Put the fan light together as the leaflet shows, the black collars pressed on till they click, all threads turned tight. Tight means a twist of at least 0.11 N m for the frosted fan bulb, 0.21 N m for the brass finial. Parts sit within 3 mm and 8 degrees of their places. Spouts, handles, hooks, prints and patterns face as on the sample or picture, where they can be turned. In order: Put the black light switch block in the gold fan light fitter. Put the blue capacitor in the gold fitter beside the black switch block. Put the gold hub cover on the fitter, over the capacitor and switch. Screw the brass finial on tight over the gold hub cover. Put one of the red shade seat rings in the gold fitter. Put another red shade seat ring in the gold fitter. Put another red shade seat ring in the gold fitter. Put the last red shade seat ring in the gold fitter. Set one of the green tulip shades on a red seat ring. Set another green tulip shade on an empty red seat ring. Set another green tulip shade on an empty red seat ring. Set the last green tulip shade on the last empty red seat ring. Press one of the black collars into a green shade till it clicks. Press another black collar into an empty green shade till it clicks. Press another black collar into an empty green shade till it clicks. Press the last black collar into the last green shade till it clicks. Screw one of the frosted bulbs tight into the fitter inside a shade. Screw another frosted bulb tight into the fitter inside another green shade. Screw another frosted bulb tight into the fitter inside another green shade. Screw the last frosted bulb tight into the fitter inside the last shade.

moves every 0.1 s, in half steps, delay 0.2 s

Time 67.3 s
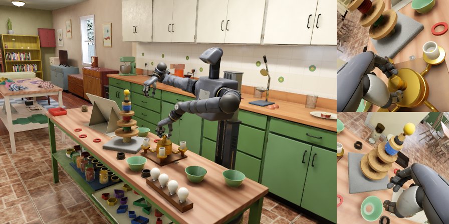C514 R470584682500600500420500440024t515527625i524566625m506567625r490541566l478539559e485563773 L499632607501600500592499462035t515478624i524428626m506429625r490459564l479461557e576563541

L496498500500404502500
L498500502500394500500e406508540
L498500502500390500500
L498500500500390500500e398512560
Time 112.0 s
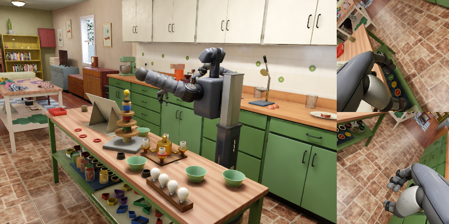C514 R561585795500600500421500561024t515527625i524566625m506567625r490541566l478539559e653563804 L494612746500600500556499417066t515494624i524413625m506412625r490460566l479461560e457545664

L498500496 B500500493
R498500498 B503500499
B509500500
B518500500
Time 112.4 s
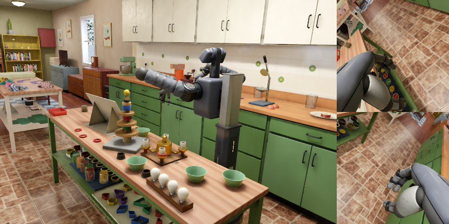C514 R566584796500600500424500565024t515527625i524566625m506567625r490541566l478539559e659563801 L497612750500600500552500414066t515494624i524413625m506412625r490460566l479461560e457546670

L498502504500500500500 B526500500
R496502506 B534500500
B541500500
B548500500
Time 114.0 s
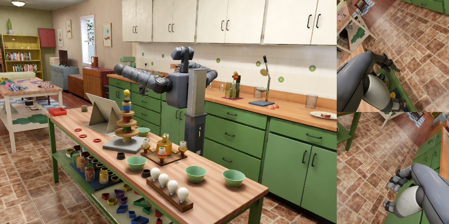C514 R515584864500600500424500565024t515527625i524566625m506567625r490541566l478539559e607563869 L446612819500600500551500414066t515494624i524413625m506412625r490460566l479461560e405546739

B558500500
B553500500
B547500499
B540500499
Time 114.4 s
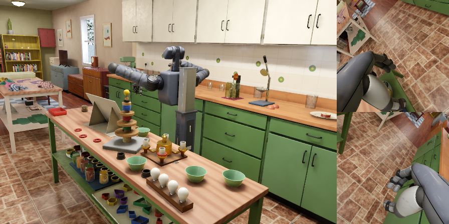C514 R498585886500600500424500565024t515527625i524566625m506567625r490541566l478539559e591563890 L429612841500600500551500414066t515494624i524413625m506412625r490460566l479461560e388546761

B533500500
B526500500
B518500500
L502498498 B509500500
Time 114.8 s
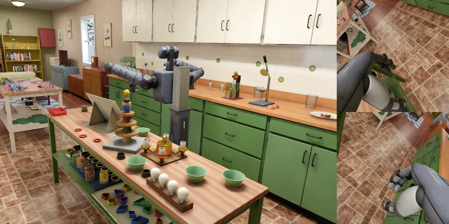C514 R488585901500600500424500565024t515527625i524566625m506567625r490541566l478539559e581563905 L418612855500600500551500414066t515494624i524413625m506412625r490460566l479461560e378546775

B502500504
B500500517
B500500536
R494500498 L496500498 B500500552
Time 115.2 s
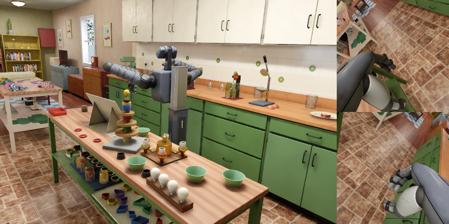C514 R485585905500600500424500565024t515527625i524566625m506567625r490541566l478539559e578563909 L415612859500600500551500414066t515494624i524413625m506412625r490460566l479461560e375546779

B500500562
L496500496 B500500565
B500500561
B500500551
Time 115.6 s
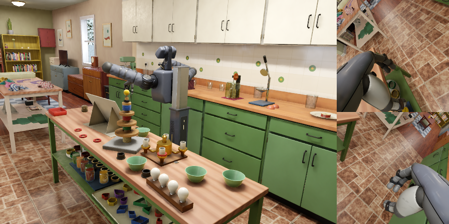C514 R469585900500600500416500554024t515527625i524566625m506567625r490541566l478539559e560563917 L406612846500600500562500422066t515494624i524413625m506412625r490460566l479461560e377546761

L502500502 B500500537
B500500519
R502500502 L502500504
R504500504
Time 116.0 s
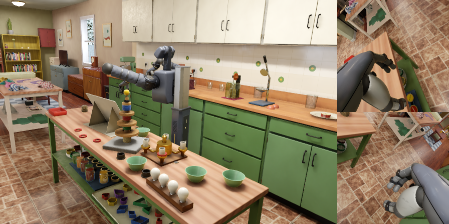C514 R452584892500600500409500541024t515527625i524566625m506567625r490541566l478539559e539563924 L398612829500600500574500432066t515494624i524413625m506412625r490460566l479461560e383546740

R504500502
hold
hold
hold
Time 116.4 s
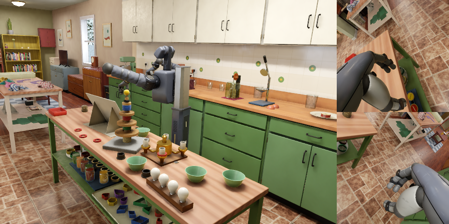C514 R451584892500600500408500540024t515527625i524566625m506567625r490541566l478539559e538563924 L398612829500600500574500433066t515494624i524413625m506412625r490460566l479461560e383546740

hold
L494494492500502500500
L481488481500506500500
L467480465500510500500
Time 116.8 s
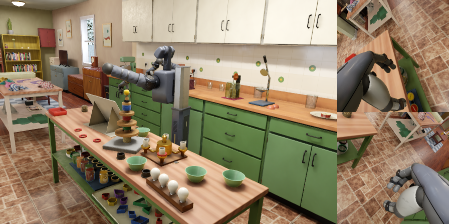C514 R451584892500600500408500540024t515527625i524566625m506567625r490541566l478539559e538563924 L398612829500600500574500433066t515494624i524413625m506412625r490460566l479461560e383546740

L454474454500512500500
L442468442500514500500
L433464437500516500500
L429462433500516500500e538528406
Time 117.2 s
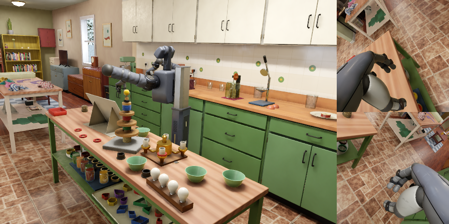C514 R451584892500600500408500540024t515527625i524566625m506567625r490541566l478539559e538563924 L392608822500600500570500428066t515494624i524413625m506412625r490460566l479461560e385548727

L427462431500516500500e539528420
L429464431500516500500e535530435
L429466433500514500500
L429468431498512502500
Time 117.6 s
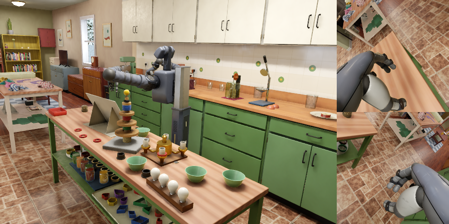C514 R451584892500600500408500540024t515527625i524566625m506567625r490541566l478539559e538563924 L377600808501600500561500421066t515494624i524413625m506412625r490460566l479461560e393555707

L427470429498512502500
L429472429500512500500
L429476427500510500500
L429482425498508502500
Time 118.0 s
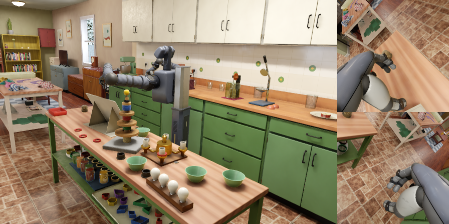C514 R451584892500600500408500540024t515527625i524566625m506567625r490541566l478539559e538563924 L362593793500600500553500415066t515494624i524413625m506412625r490460566l479461560e399561698

L431486423498506502500
L433490423498506500500
L433496421500506500500
L437506418
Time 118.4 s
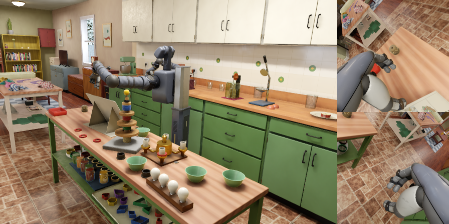C514 R451584892500600500408500540024t515527625i524566625m506567625r490541566l478539559e538563924 L347589777500600500548500412066t515494624i524413625m506412625r490460566l479461560e402564694

L441514416498504500500
L447524416
L453534416
L461548415
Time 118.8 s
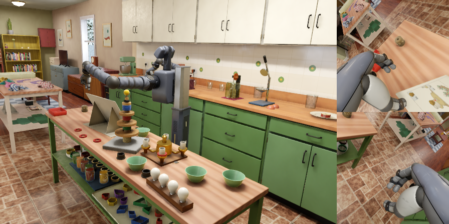C514 R451584892500600500408500540024t515527625i524566625m506567625r490541566l478539559e538563924 L333590759501600500545500411066t515494624i524413625m506412625r490460566l479461560e402566693

L469556417
L477564423500498502500
L485572429500496502500
L493578430500496500500
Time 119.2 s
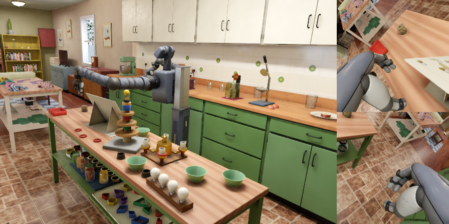C514 R451584892500600500408500540024t515527625i524566625m506567625r490541566l478539559e538563924 L324599741501600500544499410066t515494624i524413625m506412625r490460566l479461560e404568691

L497580434500496500500
L504584440500494500500
L510586444500492500500
L514588447500492500500
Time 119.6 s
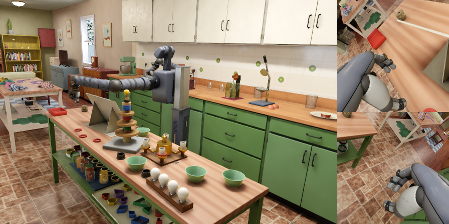C514 R451584892500600500408500540024t515527625i524566625m506567625r490541566l478539559e538563924 L322615726500600500547500412066t515494624i524413625m506412625r490460566l479461560e407571688

Re500500502 L516590449500490500500e521518485
L518590453500490502500
L518584457500490502500
L519576465498490500500
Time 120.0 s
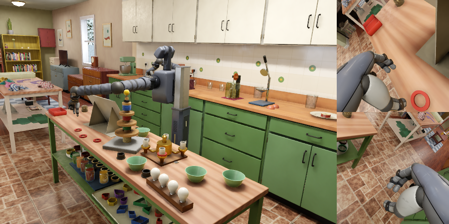C514 R451584892500600500408500540024t515527625i524566625m506567625r490541566l478539559e538563924 L325635715501600500552500415066t515494624i524413625m506412625r490460566l479461560e412574685

L517562473500492500500
L513544481500494500500
L508528488
L504514496500498500500
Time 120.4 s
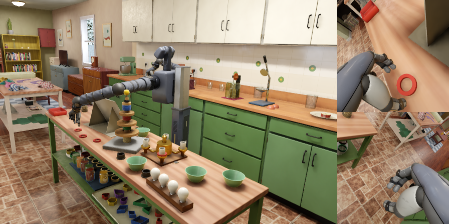C514 R451584892500600500408500540024t515527625i524566625m506567625r490541566l478539559e538563924 L329651707500600500558500418066t515494624i524413625m506412625r490460566l479461560e414576683

hold
hold
hold
hold
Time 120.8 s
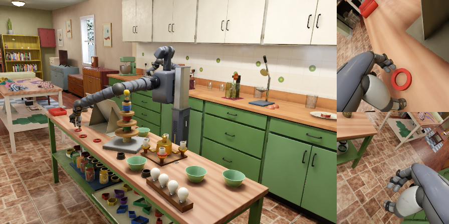C514 R451584892500600500408500540024t515527625i524566625m506567625r490541566l478539559e538563924 L330655706500600500559500420066t515494624i524413625m506412625r490460566l479461560e414576683

L498506506
L494512512
L493518518
L493522518t500495500i500505500m500504500
L496522510i500506500m500505500
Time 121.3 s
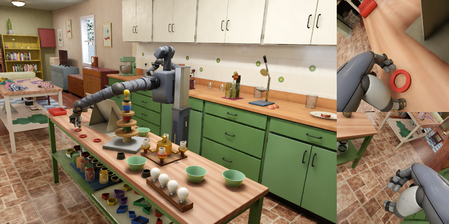C514 R451584892500600500408500540024t515527625i524566625m506567625r490541566l478539559e538563924 L329657707500600500560500420066t515494624i524413625m506412625r490460566l479461560e413576684

L498516504t500495500i500505500m500505500
L500510500t500495500i500505500m500505500
Li500505500m500505500
Lt500496500i500505500m500505500
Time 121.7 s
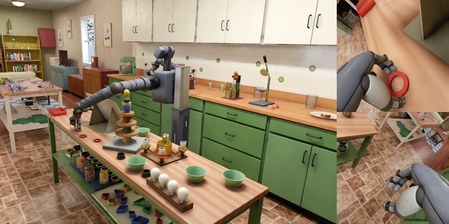C514 R451584892500600500408500540024t515527625i524566625m506567625r490541566l478539559e538563924 L328661709500600500559500420056t515489624i524419625m506418625r490460566l479461560e410576686

L500500502t500501500i500499500m500505500
Lt500497500i500501500m500501500
Lt500489499i499504500m500503499r500500498l500500498
Lt501482498i499508499m500505498r500500497
Lt501482497i499509499m500507498r500500497l501500497
